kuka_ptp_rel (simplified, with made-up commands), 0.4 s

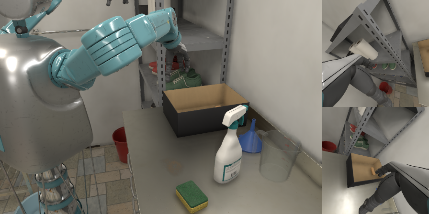R joints 52 126 -34 131 108 -53 21, 318 -425 329, 0 0 -100, 100 0 0, 96, tips 15 -12 123, 21 106 124, 4 106 125. L joints 126 -5 -62 51 68 -108 52, 494 -23 541, 0 0 -100, -100 0 0, 96, tips 15 12 123, 21 -106 124, 4 -106 125. Torso joints 391. Camera -421 -840 640, 74 49 -46, 54 -84 -3

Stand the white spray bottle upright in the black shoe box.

R: PTP_REL {A1 -1.70, A2 -1.03, A3 -3.50, A4 1.53, A5 -4.79, A6 3.44, A7 2.38}
L: PTP_REL {A1 -2.71, A2 -1.88, A3 5.25, A4 -2.03, A5 -6.38, A6 -1.65, A7 -2.50}
SET_torso({t1 23.5})
